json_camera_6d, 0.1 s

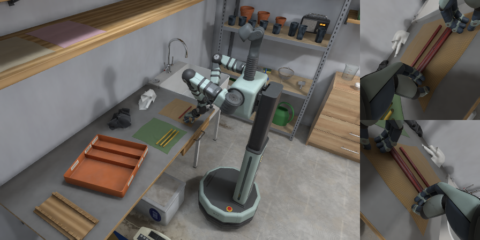R 164 -68 1986, -7 78 63, -90 -32 29, 7, tips 13 31 103, 17 51 105, 3 51 105, -10 50 102. L 75 13 1877, -3 76 65, 76 44 -48, 16, tips 13 -26 104, 17 -55 106, 3 -54 106, -11 -55 102. Base. Camera 2039, 3 -78 -62
{"right": {"position": [0.164, -0.068, 1.986], "rotation": [-0.430, 0.541, -0.723, -0.900, -0.321, 0.295], "gripper": 0.007, "thumb": [0.013, 0.031, 0.103], "index": [0.017, 0.051, 0.105], "middle": [0.003, 0.051, 0.105], "ring": [-0.010, 0.050, 0.102]}, "left": {"position": [0.075, 0.013, 1.877], "rotation": [0.647, -0.476, 0.596, 0.762, 0.437, -0.477], "gripper": 0.016, "thumb": [0.013, -0.026, 0.104], "index": [0.017, -0.055, 0.106], "middle": [0.003, -0.054, 0.106], "ring": [-0.011, -0.055, 0.102]}, "base": [0.000, 0.000, 0.000]}

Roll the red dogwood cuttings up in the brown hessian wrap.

{"right": {"position": [0.164, -0.065, 1.987], "rotation": [-0.430, 0.542, -0.722, -0.900, -0.318, 0.297], "gripper": 0.016, "thumb": [0.012, 0.024, 0.105], "index": [0.017, 0.053, 0.106], "middle": [0.003, 0.053, 0.106], "ring": [-0.010, 0.053, 0.102]}, "left": {"position": [0.076, 0.017, 1.878], "rotation": [0.647, -0.475, 0.597, 0.762, 0.434, -0.481], "gripper": 0.002, "thumb": [0.014, -0.038, 0.101], "index": [0.017, -0.046, 0.104], "middle": [0.003, -0.050, 0.105], "ring": [-0.011, -0.048, 0.102]}, "base": [0.000, 0.000, 0.000]}
